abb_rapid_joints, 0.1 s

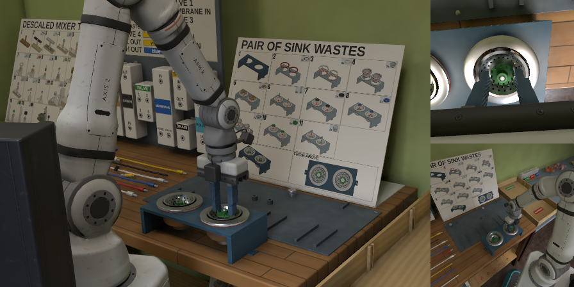R joints 32 11 136 0 32 -9, 354 -184 89, 1 0 -100, -40 -92 0, 35. Torso joints 512. Camera -828 -525 618, 92 27 -29, 27 -96 -5
MoveAbsJ [32.2,11.0,136.3,0.1,32.3,-8.9], vmax, fine, tool0;
g_MoveTo 35.0;
Set_torso [511.8];

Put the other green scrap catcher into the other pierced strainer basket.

g_MoveTo 50.0;
